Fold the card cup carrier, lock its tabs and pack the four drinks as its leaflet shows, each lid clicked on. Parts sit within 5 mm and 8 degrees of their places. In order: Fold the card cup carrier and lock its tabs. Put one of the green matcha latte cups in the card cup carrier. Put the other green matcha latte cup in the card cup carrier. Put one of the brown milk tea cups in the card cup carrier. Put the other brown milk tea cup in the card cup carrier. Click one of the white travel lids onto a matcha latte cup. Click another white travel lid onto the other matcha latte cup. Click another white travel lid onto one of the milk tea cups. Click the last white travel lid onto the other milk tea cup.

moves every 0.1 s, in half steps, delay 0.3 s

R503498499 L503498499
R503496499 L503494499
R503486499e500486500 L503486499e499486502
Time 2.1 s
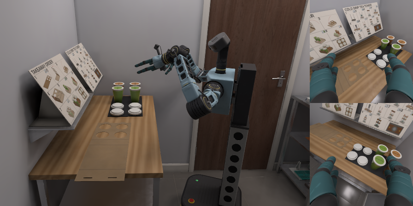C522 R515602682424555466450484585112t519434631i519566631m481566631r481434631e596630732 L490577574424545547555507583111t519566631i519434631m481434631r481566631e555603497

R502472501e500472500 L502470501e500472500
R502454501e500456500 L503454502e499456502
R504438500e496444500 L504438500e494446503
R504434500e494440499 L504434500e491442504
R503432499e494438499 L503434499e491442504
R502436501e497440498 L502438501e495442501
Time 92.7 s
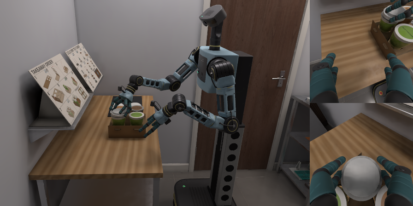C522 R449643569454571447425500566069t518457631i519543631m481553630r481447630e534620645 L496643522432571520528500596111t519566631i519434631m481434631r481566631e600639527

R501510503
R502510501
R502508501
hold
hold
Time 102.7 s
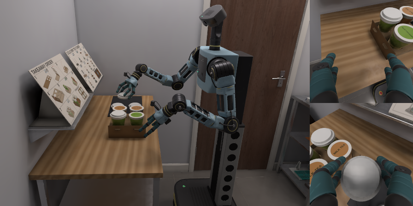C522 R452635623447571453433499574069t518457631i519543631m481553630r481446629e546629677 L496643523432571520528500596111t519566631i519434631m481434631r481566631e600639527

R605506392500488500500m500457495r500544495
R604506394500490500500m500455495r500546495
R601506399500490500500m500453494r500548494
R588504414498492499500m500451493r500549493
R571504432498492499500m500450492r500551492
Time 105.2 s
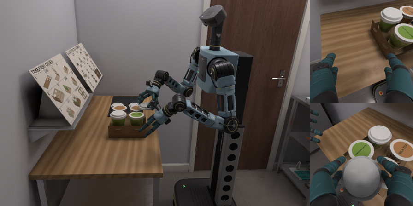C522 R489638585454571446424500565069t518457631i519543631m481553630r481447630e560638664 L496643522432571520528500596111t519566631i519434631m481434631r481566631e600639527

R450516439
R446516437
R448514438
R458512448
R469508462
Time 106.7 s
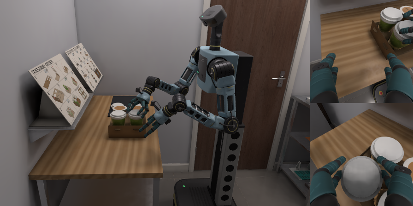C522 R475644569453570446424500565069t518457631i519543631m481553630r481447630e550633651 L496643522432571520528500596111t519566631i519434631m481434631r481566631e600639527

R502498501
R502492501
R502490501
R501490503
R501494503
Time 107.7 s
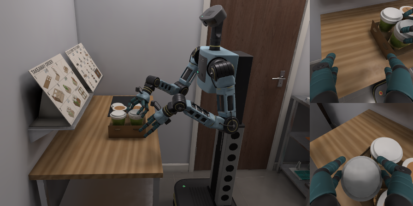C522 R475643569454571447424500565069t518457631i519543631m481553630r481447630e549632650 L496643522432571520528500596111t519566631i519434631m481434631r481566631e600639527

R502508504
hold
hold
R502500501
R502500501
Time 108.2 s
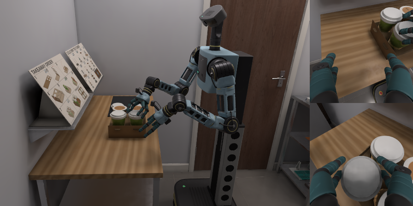C522 R475645569454571446424500565069t518457631i519543631m481553630r481447630e550633651 L496643522432571520528500596111t519566631i519434631m481434631r481566631e600639527

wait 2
R502504501
R502510501
R500512500
R500514500
R500516500
hold
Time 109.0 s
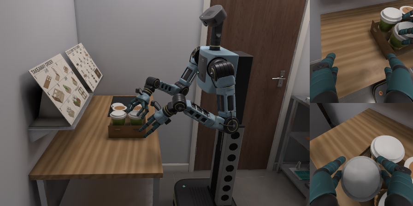C522 R475645569454570446424500565069t518457631i519543631m481553630r481447630e550633651 L496643522432571520528500596111t519566631i519434631m481434631r481566631e600639527

R500516500
hold
hold
R499508502t500492500i500509500m500455497r500544497
R502504501t500480500i500521500m500466505r500533505
R502500501t500480500i500522500m500472508r500527508
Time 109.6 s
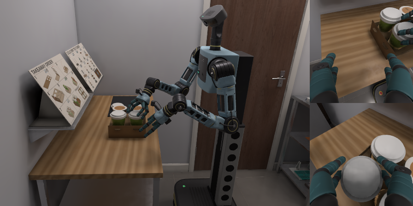C522 R475646569453570446424500565069t518457631i519543631m481553630r481447630e550633651 L496643522432571520528500596111t519566631i519434631m481434631r481566631e600639527

R502500501t500485499m500476508r500523508
R502502501t500494499m500478506r500520506
R502504501m500479505r500518504
R502504501m500482504r500516504
R501504503m500484503r500514503
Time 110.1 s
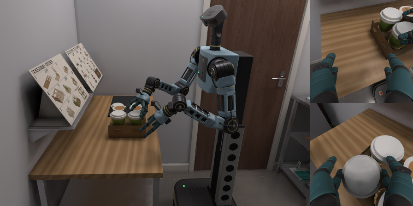C522 R475645569454571446424500566112t518435631i519565631m481556635r481447636e550633651 L496643523432571520528500596111t519566631i519434631m481434631r481566631e600639527

R501504503m500486502r500512502
R503502502m500488502r500510501
Rm500490501r500508500
R505496503m500493501r500506500
R509472508m500494500r500503500
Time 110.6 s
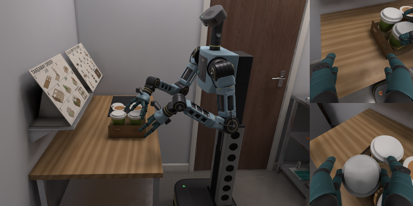C522 R475644569454571446424500565112t518434631i519566631m481556636r481445636e550633651 L496643522432571520528500596111t519566631i519434631m481434631r481566631e600639527

R512446519m500496500r500501500e488494509
R510428547500502500500m500499499r500499499
R506430582500504500500m500503499r500495498
R498452616500506500500m500511497r500490497
R491474637500506500500m500511497r500491497
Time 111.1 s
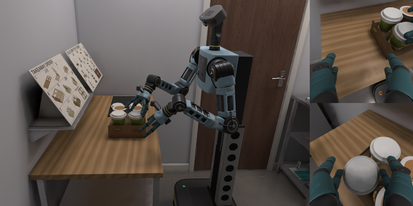C522 R476640571453571447424500566112t518434631i519566631m481553635r481445635e550633651 L496643522432571520528500596111t519566631i519434631m481434631r481566631e600639527

R484492650500508500500m500509497r500493498
R481500655500508500500
R481502658500508500500
R481504658501508498500
R481504658503508499500e530492589
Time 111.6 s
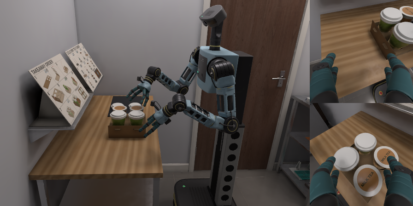C522 R475633593451570448427500569112t518434631i519566631m481564632r481435632e551634662 L496643522432571520528500596111t519566631i519434631m481434631r481566631e600639527

R481508658502508501500
R480518657502508501500
R481526655500508500500
R481540650502508501500
R482554644502508501500
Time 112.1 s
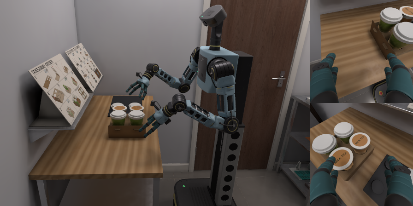C522 R471634623449570451431500572112t518434631i519566631m481566631r481434631e557634679 L496643522432571520528500596111t519566631i519434631m481434631r481566631e600639527

R483568638502508501500
R485580632500508500500
R487590624500508500500
R489596609
R493592581503506499500
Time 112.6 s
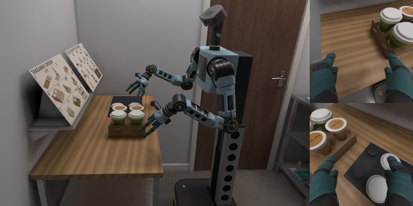C522 R467644651447570453434500575112t518434631i519566631m481566631r481434631e565632691 L496643523432571520528500596111t519566631i519434631m481434631r481566631e600639527

R496582551
R500556525
R501530510502502501500
R503512502
hold
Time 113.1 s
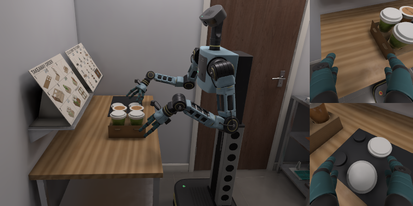C522 R464661669445571455437501577112t518434631i519566631m481566631r481434631e570631694 L496643523432571520528500596111t519566631i519434631m481434631r481566631e600639527

hold
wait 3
R501498498
hold
R501498498
R501498498
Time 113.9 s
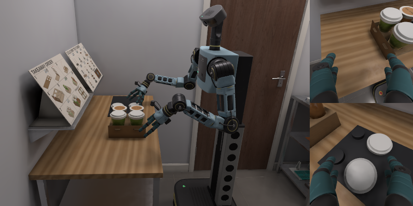C522 R464664669445571456437500578112t518434631i519566631m481566631r481434631e571632693 L496643523432571520528500596111t519566631i519434631m481434631r481566631e600639527

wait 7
R504516498
R503532495
R504542493
R503540495
R504528498
hold
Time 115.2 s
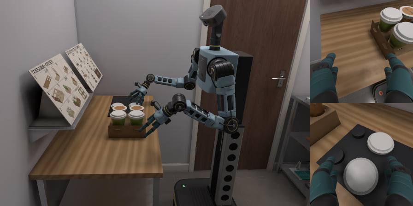C522 R464666669445571455437500578112t518434631i519566631m481566631r481434631e571632693 L496643523432571520528500596111t519566631i519434631m481434631r481566631e600639527

hold
hold
hold
Rt500506500i500494500m500494500r500506500
Rt500512500i500488500m500488500r500512500
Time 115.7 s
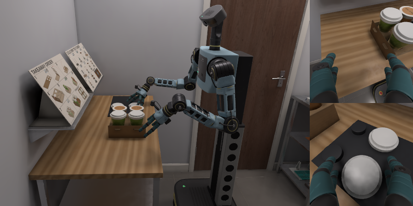C522 R464671668445571455437500578112t518434631i519566631m481566631r481434631e571633691 L496643523432571520528500596111t519566631i519434631m481434631r481566631e600639527

Rt500512500i500488500m500488500
Rt500511500i500489500m500489500r500510500
Rt500512500i500489500
Rt500507500i500493500m500499500r500501500
Rt500506501i500489501m500486502r500514502
Rt500516500i500472499m500465500r500535500
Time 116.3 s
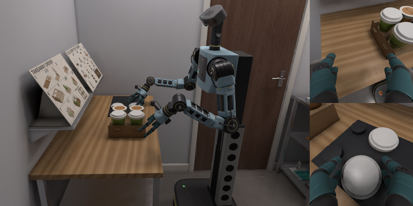C522 R464671668445571456437500578087t518449631i519552631m481555631r481444631e571633691 L496643523432571520528500596111t519566631i519434631m481434631r481566631e600639527

Rt500529496i500454490m500446491r500554492
Rt500529494i500456486m500442487r500559488
Rt500488500i500519500m500489500r500512500
Ri500534505m500487499r500514499
Rm500485499r500516499
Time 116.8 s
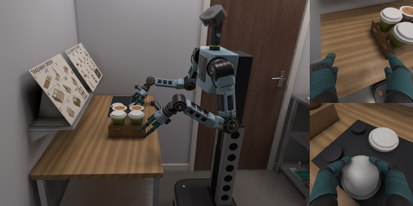C522 R464671668445571456437500578024t518475630i519516629m481553631r481446631e571633691 L496643523432571520528500596111t519566631i519434631m481434631r481566631e600639527

Rm500482499r500518499
R500496500t500497500m500480500r500520500
R501474498m500477500r500522500
R501446494m500475500r500524500
R499418481500498500500m500473500r500526500
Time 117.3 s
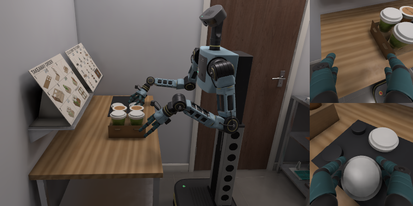C522 R464671668445571456437500578067t518458631i519541631m481554629r481446629e571633691 L496643523432571520528500596111t519566631i519434631m481434631r481566631e600639527

R499400462500496500500m500471500r500528500
R497396436500494500500m500469500r500530500
R496398415500492500500m500467499r500532499
R494404398500492500500m500465499r500534499
R495410389500490500500m500464498r500536498
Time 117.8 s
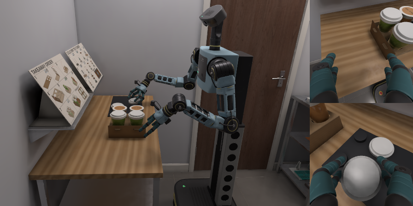C522 R464659665445571455436500577069t518457631i519543631m481554629r481446629e570632693 L496643523432571520528500596111t519566631i519434631m481434631r481566631e600639527

R495420380498490499500m500462498r500538498
R494432374497488501500m500460497r500540497
R493450367497488501500m500458497r500542497
R492466364499488502500m500456496r500544496
R492484362500488500500m500454495r500545495
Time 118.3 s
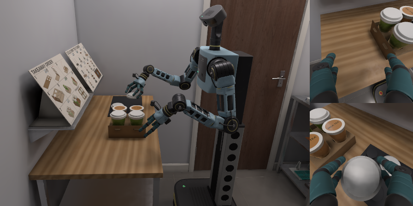C522 R463641645448571452432500574069t518457631i519543631m481553629r481447629e561631690 L496643523432571520528500596111t519566631i519434631m481434631r481566631e600639527

R493498367500488500500m500452494r500547494
R495506384499488502500m500451493r500549493
R497508408m500449492r500550493
R499506442499494502500r500551492
hold
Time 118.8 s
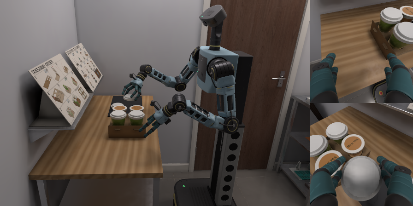C522 R461637619452571448427500568069t518457631i519543631m481553630r481447630e550631678 L496643522432571520528500596111t519566631i519434631m481434631r481566631e600639527

hold
hold
hold
hold
hold
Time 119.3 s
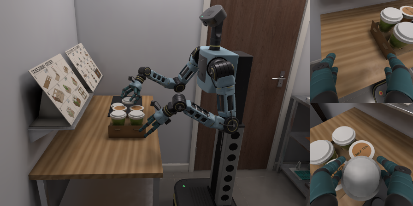C522 R460638609454571447424500565069t518457631i519543631m481553630r481447630e547631672 L496643522432571520528500596111t519566631i519434631m481434631r481566631e600639527

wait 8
R491502488
R476508473
R460512454
R449516443
R448514438
R450514442
R459510451
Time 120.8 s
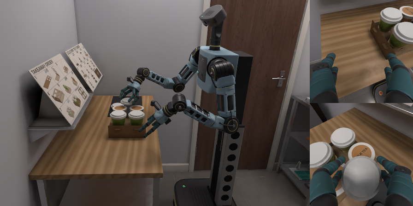C522 R457639606454571447424500565069t518457631i519543631m481553630r481447630e545630669 L496643523432571520528500596111t519566631i519434631m481434631r481566631e600639527

R471508463
R482506476
R493506489
R498506496
R500506500
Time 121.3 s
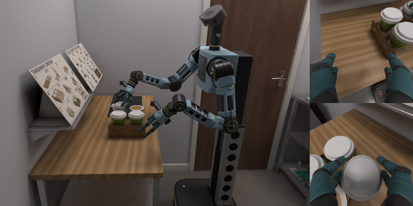C522 R448642595454571447424500565069t518457631i519543631m481553630r481447630e538625660 L496643522432571520528500596111t519566631i519434631m481434631r481566631e600639527

R502510501
R502512501
hold
hold
hold
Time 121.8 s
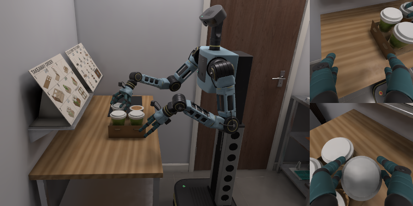C522 R447644593454571447424500565069t518457631i519543631m481553630r481447630e537625659 L496643522432571520528500596111t519566631i519434631m481434631r481566631e600639527

hold
R502504501
R502510501
R502512501
R500514500
R500516500
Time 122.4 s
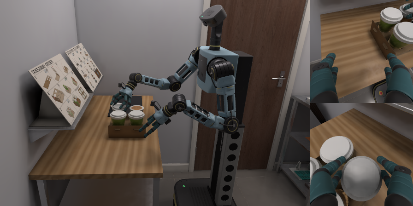C522 R446645593454571447424500565069t518457631i519543631m481553630r481447630e537625659 L496643522432571520528500596111t519566631i519434631m481434631r481566631e600639527

R500516500
R500516500
hold
hold
R502508501t500492500i500509500m500455497r500544497
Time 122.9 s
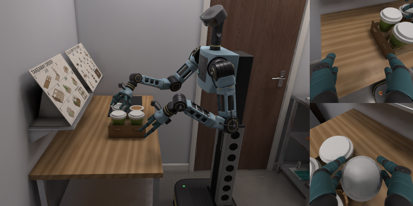C522 R446645593453570447424500565069t518457631i519543631m481553630r481447630e537625658 L496643522432570520528500596111t519566631i519434631m481434631r481566631e600639527

R502504501t500480500i500521500m500466505r500533505
R502500501t500480500i500522500m500472508r500527508
R502500501t500486500m500475508r500523508
R500500500t500494499m500478506r500521506
Rm500480505r500519505
R498504499m500482504r500517504
R501504498m500484503r500515503
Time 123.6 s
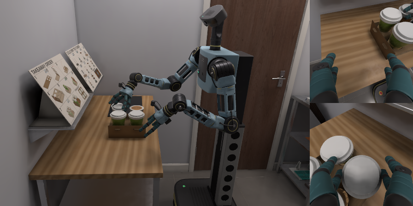C522 R447644594454571447424500566112t518436632i519564631m481555635r481446635e537625659 L496643523432571520528500596111t519566631i519434631m481434631r481566631e600639527

R501504498m500487502r500513502
R501504498m500489501r500511501
Rm500491500r500508500
R502498501m500493500r500506500
R508474507m500495500r500504499
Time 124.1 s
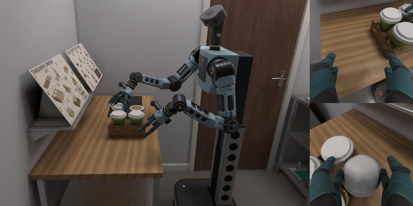C522 R447644594454571447424500565112t518434631i519566631m481555636r481445636e537625659 L496643523432571520528500596111t519566631i519434631m481434631r481566631e600639527

R511450518m500497500r500502499
R508430546500502500500m500499500r500499499
R502432577500504500500m500505498r500495498
R489452609500508500500m500511497r500490497
R477476629500510500500m500511497r500490497
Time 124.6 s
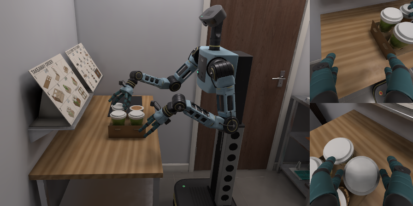C522 R447640595454571447424500566112t518434631i519566631m481554635r481446634e537625660 L496643522432571520528500596111t519566631i519434631m481434631r481566631e600639527

R468496641500510500500r500492498
R465506646500510500500
R465518646500510500500m500502499
R466528644500510500500
R468544641500512500500
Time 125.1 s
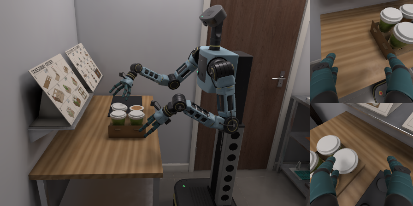C522 R444633617451571449428500569112t518434631i519566631m481564632r481435631e537624669 L496643522432571520528500596111t519566631i519434631m481434631r481566631e600639527

R468556636500512500500
R469570630502510501500
R471580624502510501500
R473590611502510501500
R478594598
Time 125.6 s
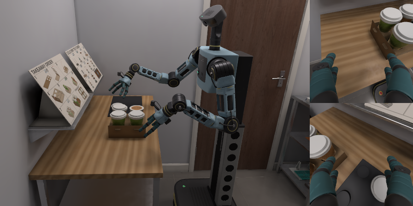C522 R437641644448571452433501574112t518434631i519566631m481566631r481434631e539623679 L496643523432571520528500596111t519566631i519434631m481434631r481566631e600639527

R484590572502506501500
R492580546
R499556522502504501500
hold
hold
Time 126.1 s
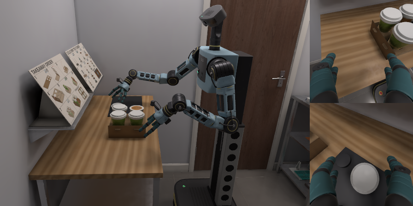C522 R431658663446571454436500577112t518434631i519566631m481566631r481434631e538621682 L496643523432571520528500596111t519566631i519434631m481434631r481566631e600639527

hold
hold
hold
hold
hold
R501498498
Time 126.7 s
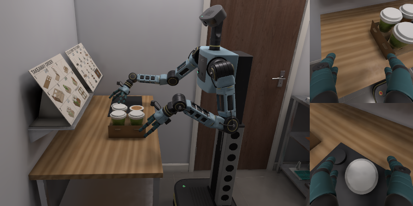C522 R431664665445571456437500578112t518434631i519566631m481566631r481434631e538621682 L496643523432571520528500596111t519566631i519434631m481434631r481566631e600639527

hold
hold
hold
R503498499
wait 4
R503514499
R503530499
R503542499
R503540499
R502528501
hold
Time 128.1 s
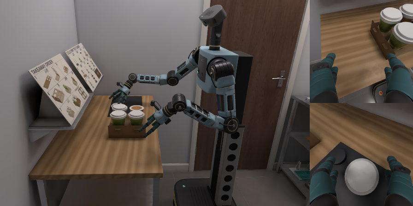C522 R431665665445571456437500578112t518434631i519566631m481566631r481434631e538621681 L496643523432571520528500596111t519566631i519434631m481434631r481566631e600639527

R503506499500500500500
hold
hold
hold
Rt500506500i500494500m500494500r500507500
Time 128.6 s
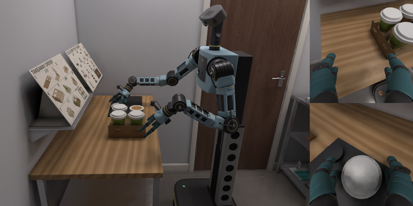C522 R431671665445571456437500578112t518434631i519566631m481566631r481434631e537621680 L496643523432571520528500596111t519566631i519434631m481434631r481566631e600639527

Rt500513500i500488500m500488500r500513500
Rt500512500i500488500m500488500r500512500
Rt500512500i500489500m500489500r500511500
Rt500512500i500489500m500497500r500503500
Rt500505500i500489500m500502500r500499500
Rt500505500i500496499
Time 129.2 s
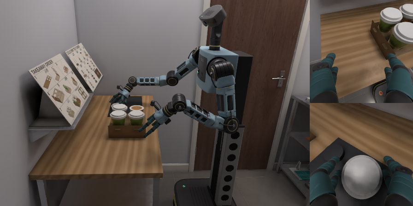C522 R431671665445571456437500578095t518445631i519556631m481556631r481444631e537621680 L496643523432571520528500596111t519566631i519434631m481434631r481566631e600639527

Ri500496499
Rt500505500i500495500m500491501r500509501
Rt500516499i500477498m500472501r500528501
Rt500528495i500459491m500452495r500548495
Rt500530492i500455485m500444490r500556489
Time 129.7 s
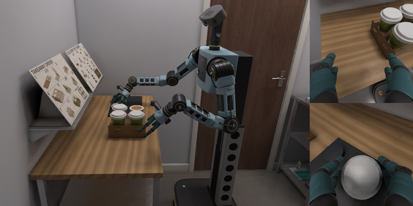C522 R431671665445571456437500578073t518456631i519545631m481558631r481444631e537621680 L496643523432571520528500596111t519566631i519434631m481434631r481566631e600639527

Rt500486501i500517501m500487500r500512500
Rm500485499r500513499
Rm500482499r500515499
Ri500517501m500480499r500518499
R503494499m500478500r500521500
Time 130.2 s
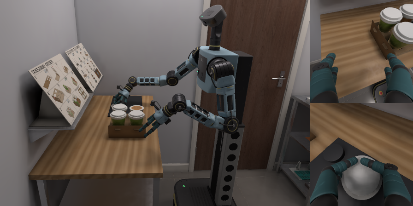C522 R431671665445571456437500578010t519481627i519508624m481555631r481447631e537621680 L496643523432571520528500596111t519566631i519434631m481434631r481566631e600639527

R504470500m500476500r500523500
R507442495m500474500r500525500
R522414482500498500500m500472500r500527500
R538398466500496500500m500470500r500529500e535516527
R560398447500494500500m500468499r500531500
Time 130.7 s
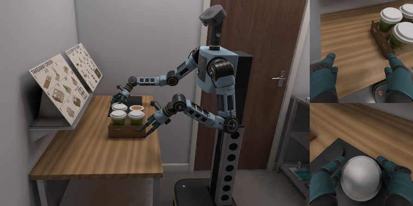C522 R431671665445571456437500578069t518457631i519542631m481554629r481446629e537621680 L496643523432571520528500596111t519566631i519434631m481434631r481566631e600639527

R578406427500492500500m500466499r500533499
R590414415498490499500m500464498r500535499
R596418409498490499500m500462498r500537498
R597424406498490499500m500461497r500539498
R601432403498490499500m500459497r500541497
